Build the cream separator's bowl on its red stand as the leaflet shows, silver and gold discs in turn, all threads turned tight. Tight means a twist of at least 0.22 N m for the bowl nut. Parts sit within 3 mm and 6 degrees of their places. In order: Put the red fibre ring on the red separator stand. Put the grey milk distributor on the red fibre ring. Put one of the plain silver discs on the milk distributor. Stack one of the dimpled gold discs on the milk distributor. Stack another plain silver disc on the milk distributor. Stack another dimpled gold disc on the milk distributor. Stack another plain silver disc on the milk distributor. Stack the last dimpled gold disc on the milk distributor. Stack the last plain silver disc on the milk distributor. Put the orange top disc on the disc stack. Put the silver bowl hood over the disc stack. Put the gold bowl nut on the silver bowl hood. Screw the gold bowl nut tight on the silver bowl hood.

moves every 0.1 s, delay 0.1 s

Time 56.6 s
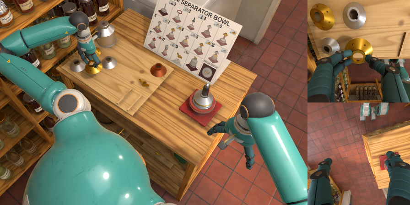C558 R562686326500600500437500578126t500425646i512574647m488574647e578644255 L436721442500600501576500435029t500523645i512476647m488477646e370671407

L553473481500477500500e539487536
L558481479500476500500t500489496i500510497m500509497
L559487478500475500500
L559489478500475500500t500487496i500511497m500510497
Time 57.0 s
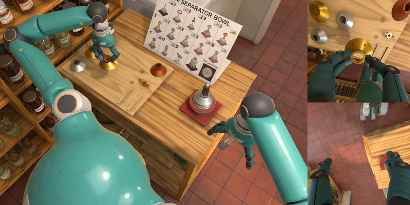C558 R562686326500600500437501578126t500425646i512574647m488574647e578644255 L458708435499600500593501464029t500523645i512476647m488477646e386666422

L559489478500475500500
L560489478500475499500t500486495i500513496m500512497
L560489478500475499500e562486514
L559489478500475499500t500485494i500514496m500513496e562485507
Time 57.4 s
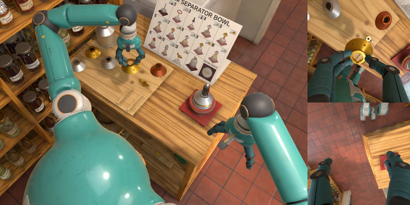C558 R562686326500600500437501578126t500425646i512574647m488574647e578644255 L484703426499600500600501499028t500522645i512476646m488478646e411660434

L559489478500475500500e562485501
L559489478500475500500
L559488479500476499500
L558488479500476499500
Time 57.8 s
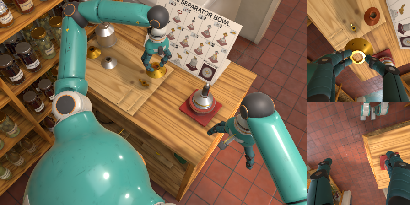C558 R562686326500600500437501578126t500425646i512574647m488574647e578644255 L510698417499600500593501536028t500522645i512477646m488478647e439653436

L558489478500476500500
L559489478500477500500e557489474
L558489479501479499500e553489469
L552492480501484499500
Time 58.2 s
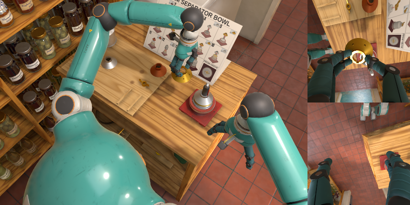C558 R562686326500600500437501578126t500425646i512574647m488574647e578644255 L535693408499600499575501566028t500522645i512477646m488478647e465649428

L545497483500490499500
L532505489500496499500
L520513493
L509519497
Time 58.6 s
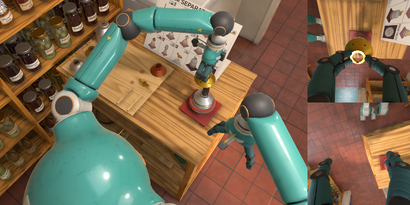C558 R562686326500600500437500578126t500425646i512574647m488574647e578644255 L554692401499600500563501577028t500522645i512477646m488478647e483648416

L503520499
L500513500
hold
hold
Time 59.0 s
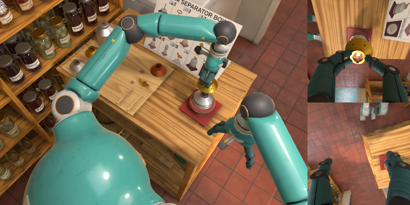C558 R562686326500600500437500578126t500425646i512574647m488574647e578644255 L557699400500600500563500577028t500522645i512477646m488478647e485652417

L500509502496500500500
L500519504493499501500
L500522504494499501500
L500518501
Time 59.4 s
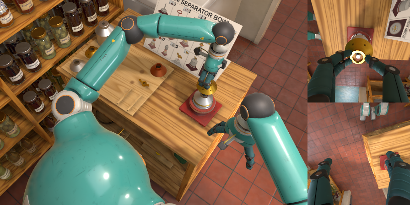C558 R562686326500600500437500578126t500425646i512574647m488574647e578644255 L557703401499600495563504577028t500522645i512477646m488478647e484655419

L500515499
L500515499
L500517500
L499519500
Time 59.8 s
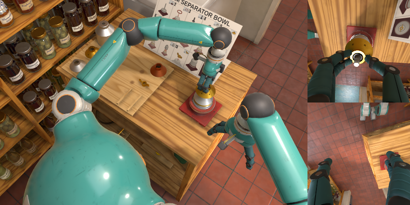C558 R562686326500600500437500578126t500425646i512574647m488574647e578644255 L557710401499600493563506577028t500522645i512477646m488478647e484658421

L500519500
L500518500
L500512500
hold
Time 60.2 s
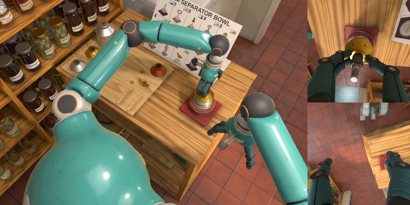C558 R562686326500600500437500578126t500425646i512574647m488574647e578644255 L557718401499600493563506577028t500522645i512477646m488478647e484662422

hold
hold
L500499500t500493498i500507498m500507498
L500498500t500499500i500501500m500501500
L500496500t500501500i500498500m500498500
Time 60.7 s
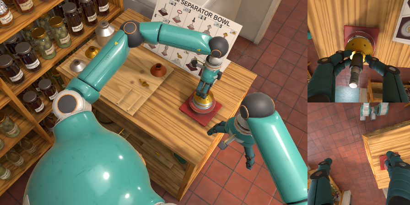C558 R562686326500600500437500578126t500425646i512574647m488574647e578644255 L557719401499600493563506577028t500522645i512477647m488478647e484662422

L500492501t500502500i500497500m500497500
L500484501t500503500i500496500m500496500
L499474500t500508500i500492500m500492500
L495463503t500509500i500493500m500492500
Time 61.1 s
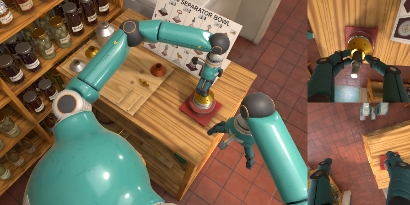C558 R562686326500600500437500578126t500425646i512574647m488574647e578644255 L557714401499600493563506577035t500525645i512473647m488474647e484661422

L487456508e488477499
L472466518500501500500
L457483527500502500500
L449498532500504500500t500501500
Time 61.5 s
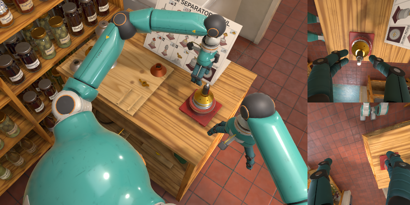C558 R562686326500600500437500578126t500425646i512574647m488574647e578644255 L548699406500600493564506577049t500533645i512467647m488467647e478653423

L447506533500507500500
L448510532501510500500
L448511532501512500500
L448511532501513500500e446506513
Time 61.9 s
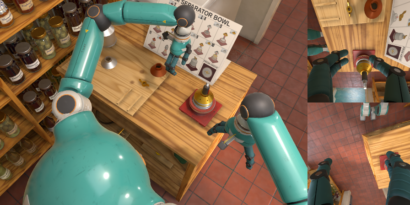C558 R562686326500600500437500578126t500425646i512574647m488574647e578644255 L525702420500600494572504569050t500534645i512467647m488467647e455655434

L448511532501513500500
L449510531501513499500
L449511532501512500500
L449511532501512500500
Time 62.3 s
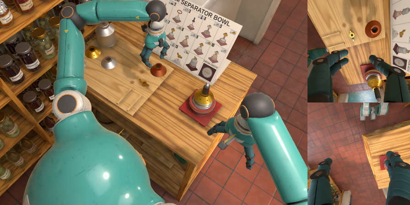C558 R562686326500600500437500578126t500425646i512574647m488574647e578644255 L503706433500600495584502554050t500534645i512467647m488467647e431658438

L448511532502513500500
L448510532502513500500
L448511532501512500500
L450513532501512500500
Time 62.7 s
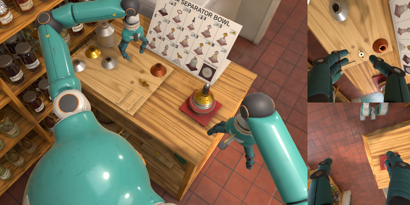C558 R562686326500600500437500578126t500425646i512574647m488574647e578644255 L480711446500600498593501538050t500534645i512467647m488467647e410662435

L450516531501513500500
L451522530502512500500
L455529528502511500500
L464536523501508500500e480505488
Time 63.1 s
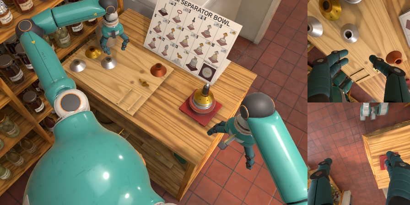C558 R562686326500600500437500578126t500425646i512574647m488574647e578644255 L459719459500600499598500521050t500534645i512467647m488467647e393664427

L474539516500505500500e488505493
L485533509501503500500e494504497
L492524504
L497513502
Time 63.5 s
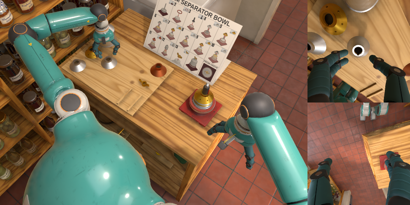C558 R562686326500600500437500578126t500425646i512574647m488574647e578644255 L449734465500600500599500514050t500534645i512467647m488467647e387666423

L499505501
L501501500
hold
hold
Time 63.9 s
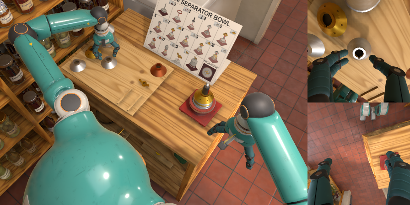C558 R562686326500600500437500578126t500425646i512574647m488574647e578644255 L448737466500600500599500514050t500534645i512467647m488467647e387666424

L500500500
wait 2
L501509499t500495500i500505500m500505500
L501517499500501500500
L501516499i500505500m500505500
L501509500t500495500i500505500m500506500
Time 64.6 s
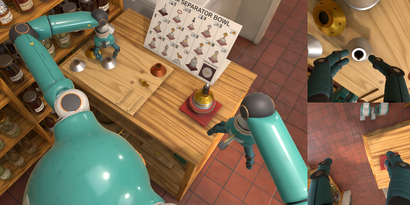C558 R562686326500600500437500578126t500425646i512574647m488574647e578644255 L449740465500600500599500513044t500531645i512470647m488470647e388666424

L500504500t500495500i500505500m500506500
Lt500495500i500505500m500506500
Lt500495500i500505500m500506500
Lt500495500i500505500m500506500
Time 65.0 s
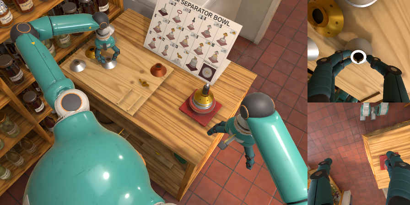C558 R562686326500600500437500578126t500425646i512574647m488574647e578644255 L449743465500600500599500513032t500525645i512475647m488477647e388666424

Lt500497499i500503499m500503499
L500498500t500491497i500507498m500508497
L500489500t500485494i500511496m500512495
L501476500t500484494i500512496m500512496
L503461499500499500500t500484495i500513496
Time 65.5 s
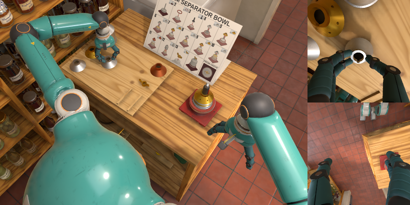C558 R562686326500600500437500578126t500425646i512574647m488574647e578644255 L449741465500600500599500513029t500524645i512477647m488479646e388666424

L507450496499497500500m500512496
L517448489499494500500
L528451483500491500500
L538461477500490500500
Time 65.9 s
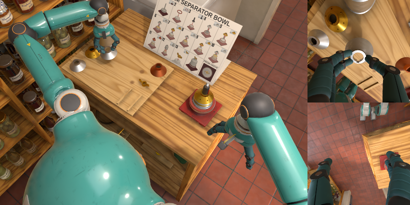C558 R562686326500600500437500578126t500425646i512574647m488574647e578644255 L452722463500600500598500518028t500523645i512477647m488479646e388665424

L545472472500490500500
L550481469500489501500
L551486468499489501500
L552488468499489500500e543490514
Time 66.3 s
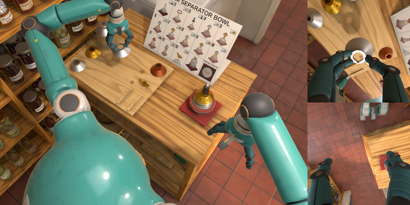C558 R562686326500600500437501578126t500425646i512574647m488574647e578644255 L471708452500600501595500533028t500523645i512477647m488479646e400663431

L552488467500489499500e545489511
L552488467500489499500e548488508
L551490468499489500500e551491506
L551489468500489500500e554491502
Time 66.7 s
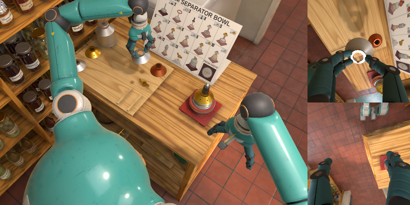C558 R562686326500600500437501578126t500425646i512574647m488574647e578644255 L493703438500600500588500547028t500523645i512477647m488479646e420659437

L551489468500489500500e555489497
L552488468500489499500
L552488468500489499500
L552489467500489500500
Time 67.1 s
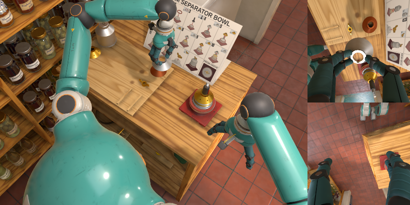C558 R562686326500600500437501578126t500425646i512574647m488574647e578644255 L516698425499600500579500561028t500523645i512477647m488479646e443654436

L552488467500489500500
L551488468500490499500
L550489469500491499500e548490470
L545493472500494499500
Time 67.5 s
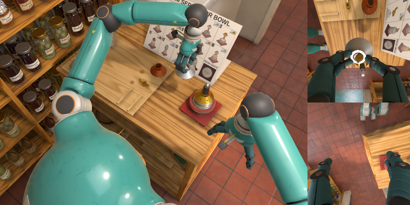C558 R562686326500600500437501578126t500425646i512574647m488574647e578644255 L538693411499600500568501573028t500523645i512477647m488479646e467651428

L538497476500496499500
L526506483
L516513490
L508519496
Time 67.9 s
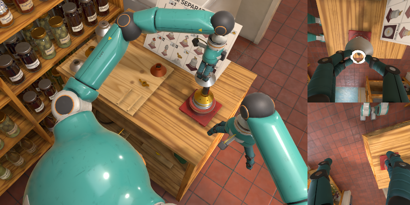C558 R562686326500600500437500578126t500425646i512574647m488574647e578644255 L555692401500600500563501577028t500523645i512477647m488479646e483650417

L502520499
L500513500
hold
hold
